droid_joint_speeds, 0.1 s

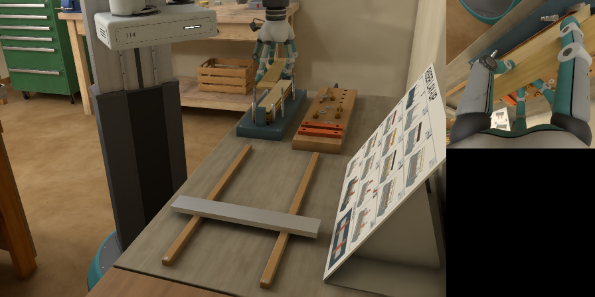R joints -56 24 127 -1 29 9, 290 342 122, 1 0 -100, 67 74 0, 46, tips 0 -30 146, 94 -32 143, 18 25 146, -18 25 146, -96 -32 143. Torso joints 815. Camera 1382 -328 491, -82 37 -44, 43 90 -5

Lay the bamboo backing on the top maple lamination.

[-0.13, 0.20, -0.01, 0.01, -0.20, 0.34, 0.81, 0.000, 0.000, 0.000, 0.000, 0.000, 0.000, 0.000, 0.000, 0.000, 0.000, 0.000, 0.000, 0.000, 0.000, 0.000, 0.000]
